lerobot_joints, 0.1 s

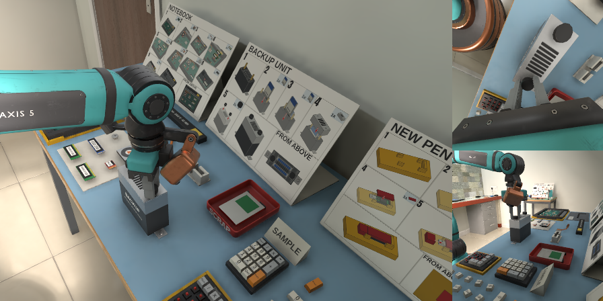R joints 22 -5 108 0 77 45, 563 -201 130, 0 0 -100, 92 39 0, 23. Camera 186 -557 651, 70 35 -63, 50 -86 8
{"j1.pos": 21.8, "j2.pos": -4.9, "j3.pos": 108.0, "j4.pos": 0.1, "j5.pos": 76.7, "j6.pos": 45.3, "grip.pos": 21}

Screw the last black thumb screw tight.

{"j1.pos": 21.8, "j2.pos": -4.9, "j3.pos": 107.9, "j4.pos": 0.1, "j5.pos": 76.9, "j6.pos": 83.3, "grip.pos": 0}
